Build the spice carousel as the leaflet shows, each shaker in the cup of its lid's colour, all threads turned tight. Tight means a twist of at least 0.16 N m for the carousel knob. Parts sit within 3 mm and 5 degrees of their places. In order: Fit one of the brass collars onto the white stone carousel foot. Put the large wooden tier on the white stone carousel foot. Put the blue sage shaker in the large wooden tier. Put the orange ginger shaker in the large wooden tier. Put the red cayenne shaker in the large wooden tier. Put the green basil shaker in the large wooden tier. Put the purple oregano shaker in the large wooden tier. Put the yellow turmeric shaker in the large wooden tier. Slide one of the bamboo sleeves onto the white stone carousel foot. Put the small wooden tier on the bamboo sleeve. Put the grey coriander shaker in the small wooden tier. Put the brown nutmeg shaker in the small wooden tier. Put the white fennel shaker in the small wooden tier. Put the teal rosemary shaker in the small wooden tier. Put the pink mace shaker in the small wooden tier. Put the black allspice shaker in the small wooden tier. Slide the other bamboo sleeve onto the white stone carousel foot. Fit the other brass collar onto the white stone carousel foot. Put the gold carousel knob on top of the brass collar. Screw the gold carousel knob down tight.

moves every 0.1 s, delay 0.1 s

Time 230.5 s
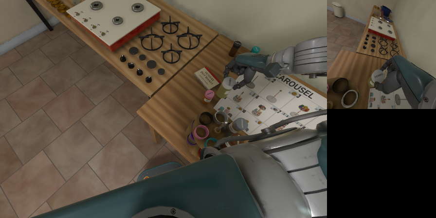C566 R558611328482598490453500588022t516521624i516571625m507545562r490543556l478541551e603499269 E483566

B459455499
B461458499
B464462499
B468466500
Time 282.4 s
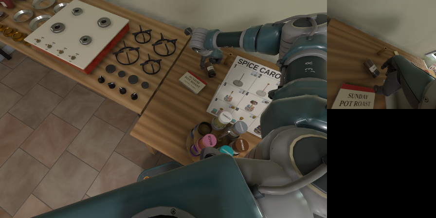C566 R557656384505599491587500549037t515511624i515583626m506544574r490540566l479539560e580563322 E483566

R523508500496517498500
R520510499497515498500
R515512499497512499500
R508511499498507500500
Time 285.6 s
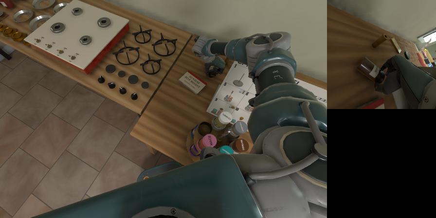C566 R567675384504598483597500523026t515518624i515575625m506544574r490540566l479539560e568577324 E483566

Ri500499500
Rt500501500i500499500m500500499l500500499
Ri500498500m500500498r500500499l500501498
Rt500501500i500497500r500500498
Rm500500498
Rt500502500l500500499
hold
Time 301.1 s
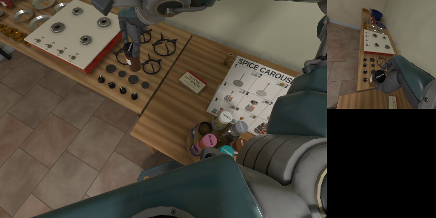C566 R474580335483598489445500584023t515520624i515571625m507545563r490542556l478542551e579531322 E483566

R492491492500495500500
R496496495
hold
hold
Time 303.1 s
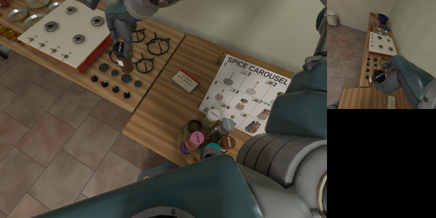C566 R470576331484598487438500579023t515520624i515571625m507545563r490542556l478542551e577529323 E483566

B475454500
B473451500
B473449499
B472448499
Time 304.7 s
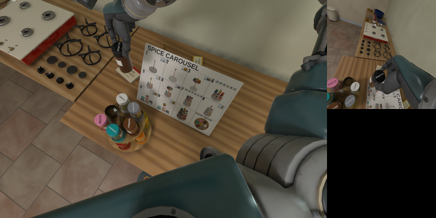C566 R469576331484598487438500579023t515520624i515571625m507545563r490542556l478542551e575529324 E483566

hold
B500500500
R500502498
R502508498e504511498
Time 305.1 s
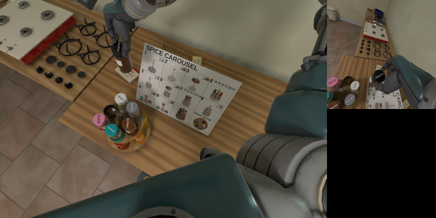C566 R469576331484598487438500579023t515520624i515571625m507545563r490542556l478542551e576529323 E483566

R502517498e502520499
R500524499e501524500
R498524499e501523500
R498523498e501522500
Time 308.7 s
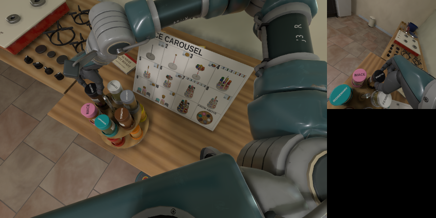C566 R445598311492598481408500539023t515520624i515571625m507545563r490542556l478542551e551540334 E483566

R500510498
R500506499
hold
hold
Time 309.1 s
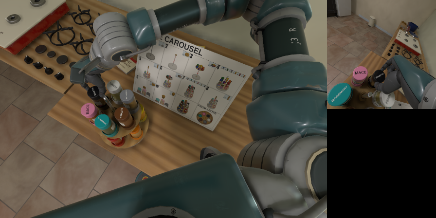C566 R445602311491598481408500539023t515520624i515571625m507545563r490542556l478542551e551543334 E483566

hold
Rt501511498i502489498
Rt500501500i500499500
R499502498500501500500t500499500i500501500
Rt500498500i500501500
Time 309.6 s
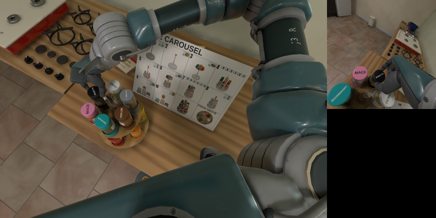C566 R445602312491598481408500540024t515519625i515572625m507545563r490542556l478542551e551543334 E483566

Rt500498500i500502500
R500499499t500498500i500503500
R500492499t500493500i500508500m500499504r500500503l500499503
R499486499t500494500m500499506r500499504
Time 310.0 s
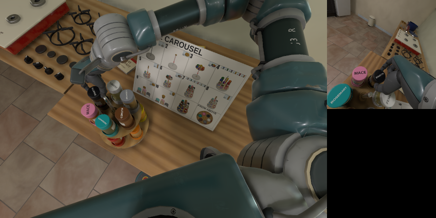C566 R445602311491598481408500540028t515517625i515575625m507545563r490542556l478542551e551543334 E483566

R499487498t500497500m500500506r500497505l501498506
R499489499t500506500i500496500m500500508r500499507l501498507
R500487505500502500500r500500506
R502484514500505500500t500506500i500495500
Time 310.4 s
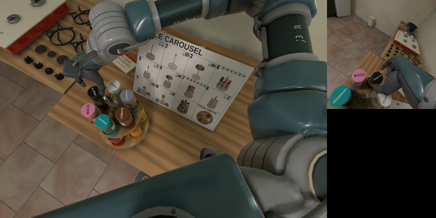C566 R445596312491598481409500541031t515515625i515578626m507544572r490540564l479539558e552540334 E483566

R505488529501509499500i500497500e510492497
R507496541501513499500t500509498i501491498m500500499r500500499l500500498e512495497
R509506548500515500500t500502500i500497500m499500500r500499500l500500499e513501497
R510511550500515500500t500499500i500501500m500500501r500500501l501500500e511506498
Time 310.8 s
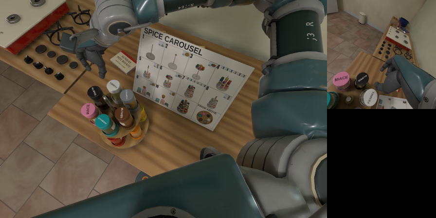C566 R448593326489598483416500554020t515523624i516571625m507544573r490540565l479539559e555537333 E483566

R511514551501515500500m500500501r500500501l500500501
R511516549501515500500l500500501
R511517549500515500500
R510517549500515499500
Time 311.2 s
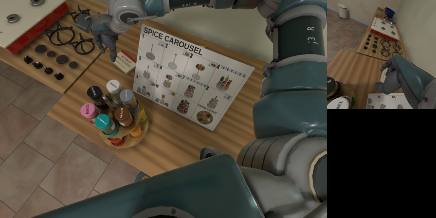C566 R452599348485598485429500571024t515520624i515574625m506544574r490540566l479539560e559540332 E483566

R510517549501515499500
R510515549501515500500
R512515549501515500500
R514514549501515500500
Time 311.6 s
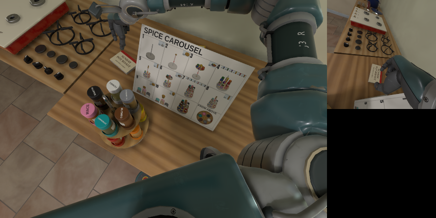C566 R456606370483598489447501585024t515520624i515574625m506544574r490540566l479539560e558544333 E483566

R517515547501515500500
R520515546501515500500
R524516544500515501500e496507501
R527517541500515501500
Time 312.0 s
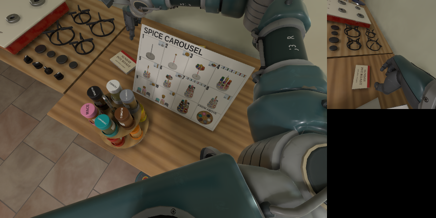C566 R464613390481598493466500594024t515520624i515574625m506544574r490540566l479539560e556549333 E483566

R531518538500515502500
R534519535500515502500
R537519534501515502500
R538519533501514502500
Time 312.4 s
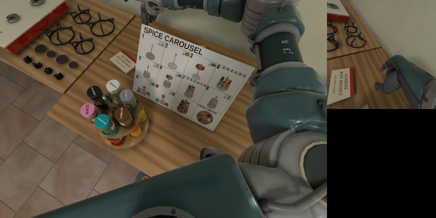C566 R478621407477597497488501599024t515520624i515574625m506544574r490540566l479539560e555552333 E483566

R538519532500514503500
R536519531500514503500
R529519525501512502500
R521518518501509501500
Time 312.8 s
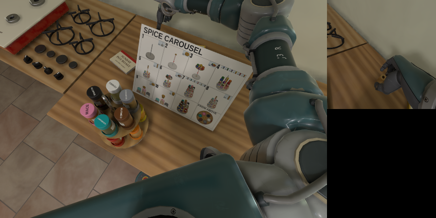C566 R493629421473596501508501600024t515520624i515574625m506544574r490540566l479539560e555558333 E483566

R511514509
R504510503501502500500
hold
hold
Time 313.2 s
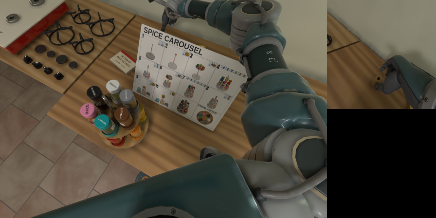C566 R498635426472596504514500599024t515520624i515574625m506544574r490540566l479539560e552563332 E483566

R499499498
hold
R500500498
R501505499
R504511500t500503500i500498500
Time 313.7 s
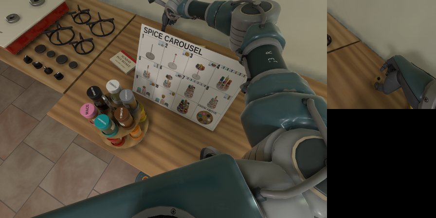C566 R498635426472596504514500599024t515520624i515574625m506544574r490540566l479539560e552563332 E483566

R503514499t500505500i500496500
R502514499
R500510498t500504500i500496500
R499507498t500504500i500496500
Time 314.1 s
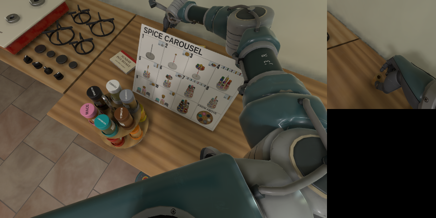C566 R499641426472596504514500599018t515524624i516571625m506544574r490540566l479539560e550567332 E483566

R499503498
Rt499504500i499496500
Rt500504500i500496500
Rt500504500i500496500
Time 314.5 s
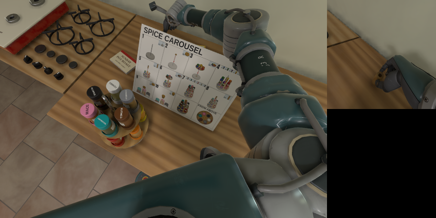C566 R499643426472596504514500599012t515528624i515567625m506544574r490540566l479539560e549568332 E483566

Rt500502499i500498499
Rt501508498i501492498m500500498r500500498l500500498
Rt501513496i502487496m500500497r500500497l501500497
Rt501515496i502485496m500500497r500500497
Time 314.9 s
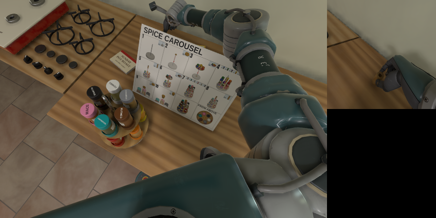C566 R499643426472596504514500599010t515529624i515565625m506544574r490540566l479539559e549568332 E483566

Rm500500497r500500497l501501497
Rt501515496m500500497r500500497
R500498497m500500497r500500497l500500498
R500497497m500500497r500500497l500500498
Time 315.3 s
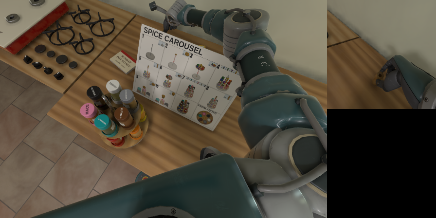C566 R499643426472596504514500599009t515530624i515564625m507544570r490540562l479540555e549568332 E483566

hold
Rm500500497r500501497l500501498
R499499498
Rm500500497l500501498
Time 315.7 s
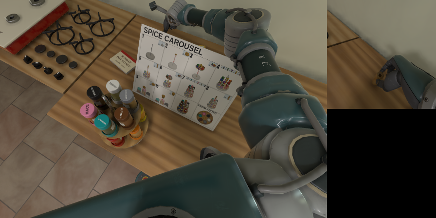C566 R499643426472596504514500599009t515530624i515564625m507544566r490540558l479540553e550568332 E483566

R499497498r500501499
R499492498
R500489498m500501499r499501499l500501499
R500491497
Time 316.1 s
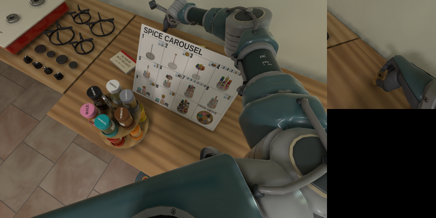C566 R499641426472596504514500599009t515530624i515564625m507544564r490541557l478541551e550567332 E483566

R498488495500499500500
R495478493500497500500r500501499
R488467487500493500500
R481462478500489499500
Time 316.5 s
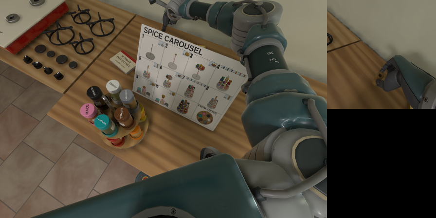C566 R498634425472596503511500599009t515530624i515564625m507545563r490542556l478542551e553563332 E483566

R475460473500485499500
R472461471500484500500
R471462470500484500500
R471462470500483500500
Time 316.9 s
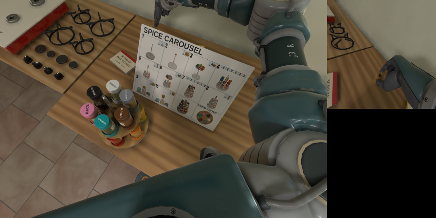C566 R487618414473596498490499600009t515530624i515564625m507545563r490543556l478542551e560555332 E483566

R473462470499483500500
R473463468499483500500
R474465466500483500500
R475467463500483500500e502484499
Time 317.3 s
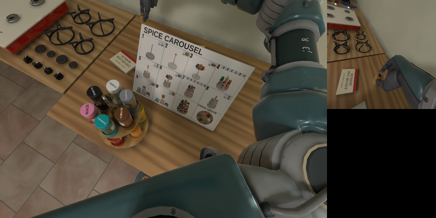C566 R476602401474596491466500594009t515530624i515564625m507545563r490543556l478542551e563548331 E483566

R478469460500483500500e504485498
R480472457500482500500
R483477454500482500500
R486480451499483500500
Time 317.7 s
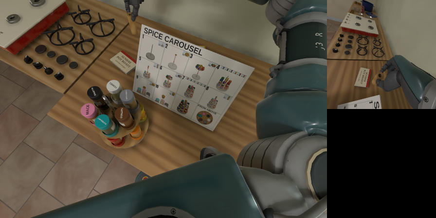C566 R467590384478596485443499582009t515530624i515564625m507545563r490543556l478542551e565543330 E483566

R489482449499483500500
R491484448500483500500
R492487447500483500500
R494488447499484500500
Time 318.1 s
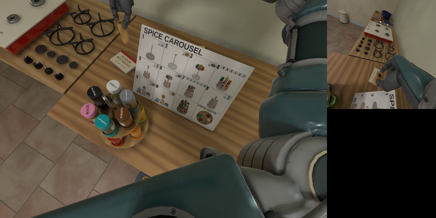C566 R464583362482596480425499566009t515530624i515564625m507545563r490543556l478542551e569541329 E483566

R493487447499484500500e506495497
R493485447499484500500e503493498
R492484447499484500500e498494500
R493482448500484500500e498494500
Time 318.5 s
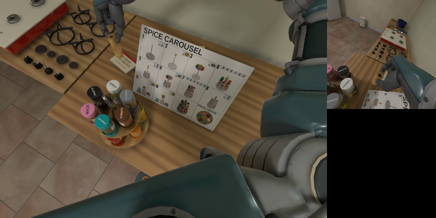C566 R461578340487596476411500546009t515530624i515564625m507545563r490543556l478542551e571538328 E483566

R493480450500484500500e494492501
R493478450499484500500
R493481454499486500500
R494488461500488500500
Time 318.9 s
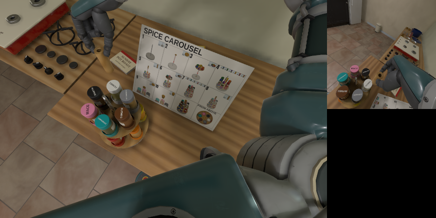C566 R459569319493596473403500525009t515530624i515564625m507545563r490543556l478542551e569535328 E483566

R496496472500492500500
R498502484499495500500
R499505493
hold
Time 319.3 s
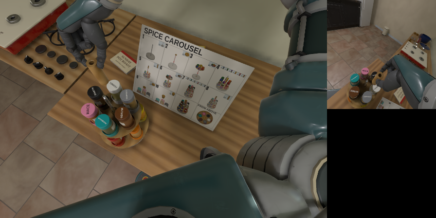C566 R458568310496596472401500514009t515530624i515564625m507545563r490543556l478542551e566534329 E483566

hold
hold
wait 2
R499501500
hold
